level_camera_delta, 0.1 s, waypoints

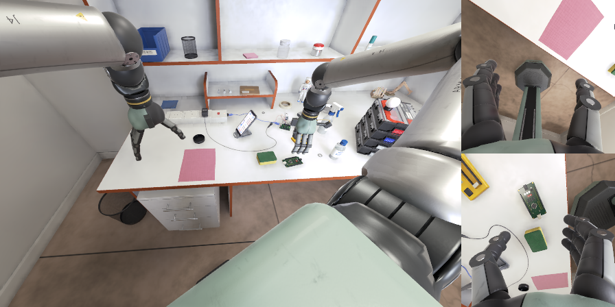R 306 495 511, 0 100 0, -10 0 -100, 90, tips 0 -58 145, 23 50 147, 0 50 147, -23 50 147. L -235 358 369, 0 100 0, 85 0 52, 126, tips 0 76 145, 23 -74 147, 0 -74 147, -23 -74 147. Base. Camera 650, 0 74 67, 100 0 0

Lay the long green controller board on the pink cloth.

R516556507501460500485t500511500i500495500m500495500r500495500 L499500500500500500500 B500501500
